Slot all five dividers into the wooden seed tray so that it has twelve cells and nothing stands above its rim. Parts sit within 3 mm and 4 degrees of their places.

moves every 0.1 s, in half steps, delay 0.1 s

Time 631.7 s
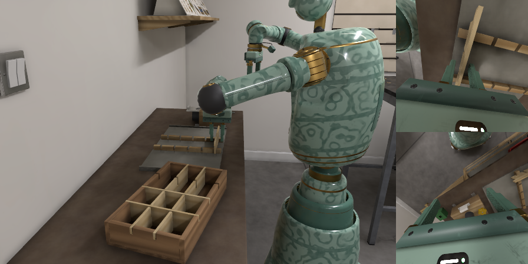C519 R565568628501600500455500411110e610521683 L519618557501600500401501514030e510557486

hold
hold
L500498500
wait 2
L502468501
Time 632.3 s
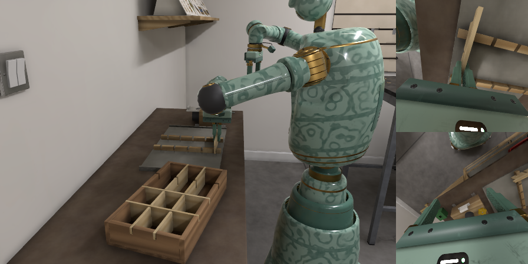C519 R565568628501600500455500411110e610521683 L519618557500600499401500514005e510557486

L501436498
L500412494
L496408484501498498500
L493428467501488498500
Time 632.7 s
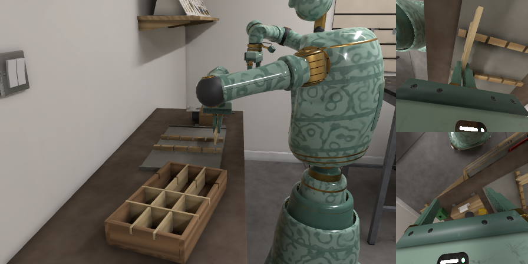C519 R565568628501600500455500411110e610521683 L518607557500600500401500514005e509550486

L487456449498478499500
L479480432498470499500
L475494418498464499500
L473498410500462500500
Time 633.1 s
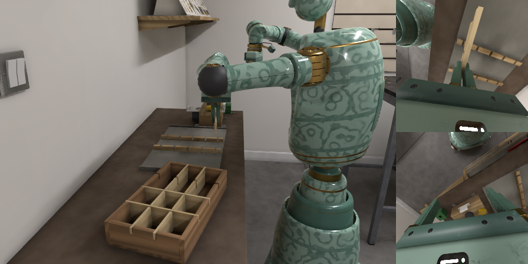C519 R565568628501600500455500411110e610521683 L516596547500600500400500499005e511542475

L475498410500464500500
L473500410498462499500
L473500410498462499500
L473500410498464499500
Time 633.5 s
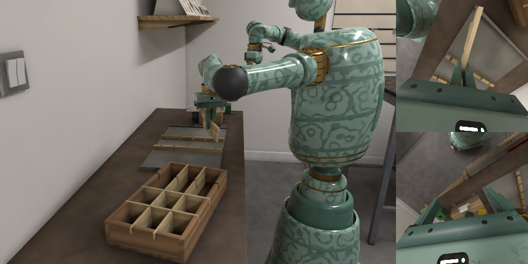C519 R565568628501600500455500411110e610521683 L510596527500600500404500471005e521540456

L473498410500464500500
L473498410500462500500
L473500410498464501500
L473500410498464501500
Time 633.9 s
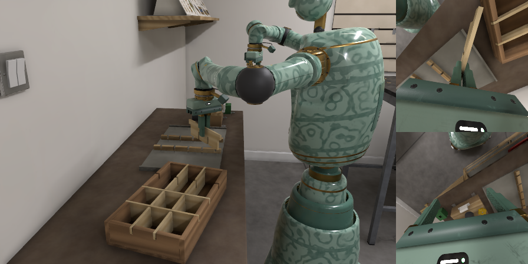C519 R565568628501600500455500411110e610521683 L504596507501600501416501445005e535538442

L475498410500462500500
L475498410500462500500
L473500410498464499500
L472500412498464499500
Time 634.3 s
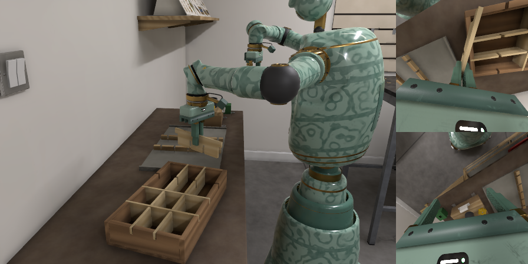C519 R565568628501600500455500411110e610521683 L498596487501600501435501424005e547536434

L474498412499462502500
L479500424499464502500
L483504439500468500500
L487518457498480499500
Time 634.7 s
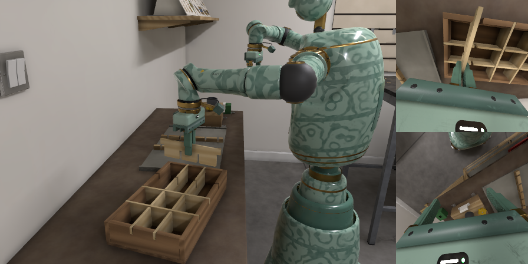C519 R565568628501600500455500411110e610521683 L493596469501600501459501409005e554534431

L491532471498494501500
L496528484
L499516496
L500506500
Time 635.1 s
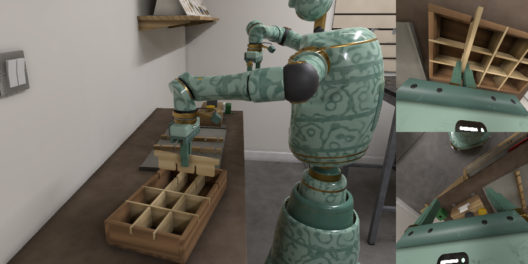C519 R565568628501600500455500411110e610521683 L491601462501600500467500406005e555534431

hold
hold
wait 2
L502508501
L502520499
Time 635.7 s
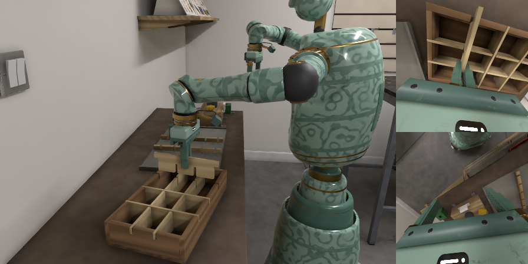C519 R565568628501600500455500411110e610521683 L491602462500600500467500406005e555534431

L502526499502500501500
L502530501
L500530500
L500532500
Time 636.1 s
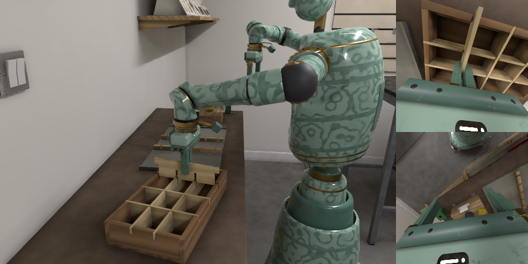C519 R565568628501600500455500411110e610521683 L491608462500600501467501406005e554535431

L500526500
L501518498
L501514498
L501512498500500500500
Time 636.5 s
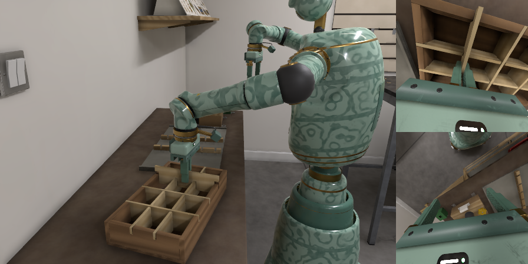C519 R565568628501600500455500411110e610521683 L491614462500600501467501406005e553535431

L501508502
L503504505
L503504503
L502506501
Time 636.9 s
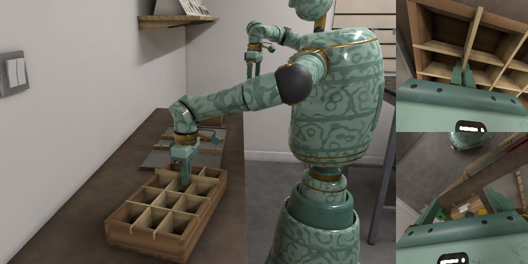C519 R565568628501600500455500411110e610521683 L491616462500600500467500406005e552536432

L500510500
L501512498
L501508498
hold
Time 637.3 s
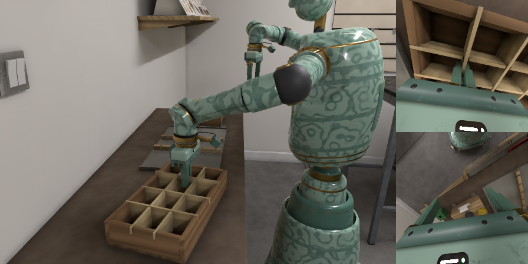C519 R565568628501600500455500411110e610521683 L491618462501600501467501406005e551536432

hold
L502504501
L502508501500500500525
L500506500
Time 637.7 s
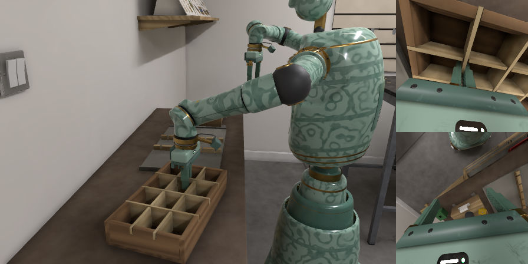C519 R565568628501600500455500411110e610521683 L491619462500600501467501406005e551536432

hold
hold
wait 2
L500470500
L502440501e517498490
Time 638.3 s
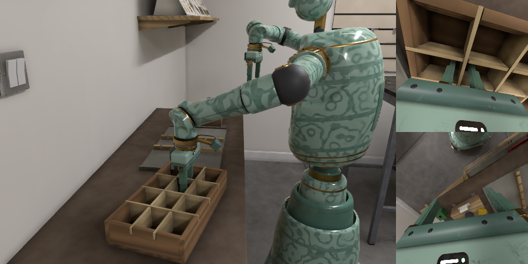C519 R565568628501600500455500411110e610521683 L491620462500600501467501406030e551536432

L506416502e524498490
L511404507500500500519
L526408518
L542420530501500498512
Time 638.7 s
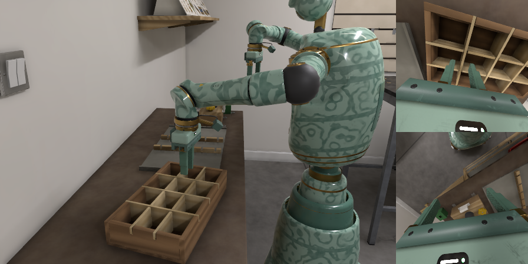C519 R565568628501600500455500411110e610521683 L492603463500600501467501406048e556535430

L543438531
L537458525
L521480514
L509494505
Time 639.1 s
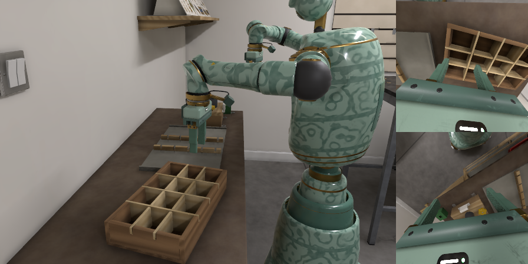C519 R565568628501600500455500411110e610521683 L500589469500600501467501406060e561533428

hold
hold
hold
hold
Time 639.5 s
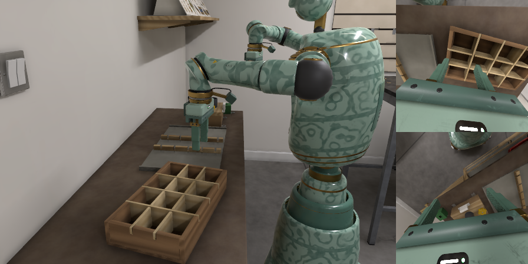C519 R565568628501600500455500411110e610521683 L501588469500600501467501406060e561532428

hold
hold
hold
hold
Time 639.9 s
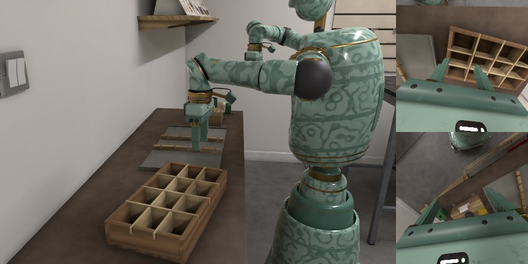C519 R565568628501600500455500411110e610521683 L501588469501600501467501406060e561532428

done
